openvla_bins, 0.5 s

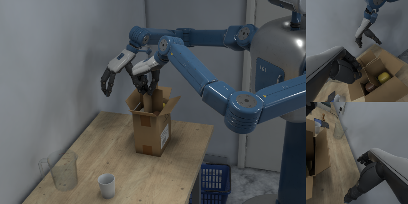R -154 -67 2068, 6 87 48, -89 26 -37, 136, tips 21 -15 175, 30 148 177, 6 149 178, -18 150 173, -40 147 146. L -25 -50 1845, 2 86 52, 90 21 -38, 0, tips 22 -56 176, 33 -74 178, 9 -74 178, -14 -60 80, -31 -59 72. Camera 1165, -5 -87 -48

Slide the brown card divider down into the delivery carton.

128 128 128 128 128 128 255 128 128 128 128 128 128 128 128 128 128 128 128 128 128 128 130 164 148 128 128 128 0 128 128 128 128 128 128 128 128 128 128 128 128 128 128 128
